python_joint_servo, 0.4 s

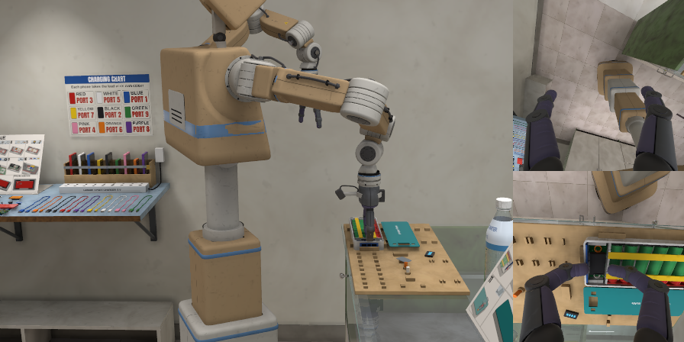R joints 79 60 -106 114 -68 -15 77, 292 -366 34, 0 0 -100, 42 91 0, 25, tips 0 -21 130, 0 20 130. L joints 131 21 -127 103 -62 32 -103, 396 218 267, 0 0 -100, 0 -100 0, 126, tips 0 75 146, 0 -74 147. Torso joints 745. Base. Camera -525 -1775 580, 33 92 -22, 94 -35 -3
right.servo_j([1.376, 1.043, -1.856, 1.992, -1.188, -0.268, 1.343])
right.gripper.move(0.025)
right.move_thumb(0.000, -0.021, 0.130)
right.move_index(0.000, 0.020, 0.130)
left.servo_j([2.279, 0.368, -2.220, 1.790, -1.081, 0.561, -1.797])
left.gripper.move(0.126)
left.move_thumb(0.000, 0.075, 0.146)
left.move_index(0.000, -0.074, 0.147)
torso.move(0.745)
base.move(0.000, 0.000, 0.000)

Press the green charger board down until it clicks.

right.servo_j([1.381, 1.045, -1.854, 1.997, -1.195, -0.264, 1.347])
right.move_thumb(0.000, -0.022, 0.130)
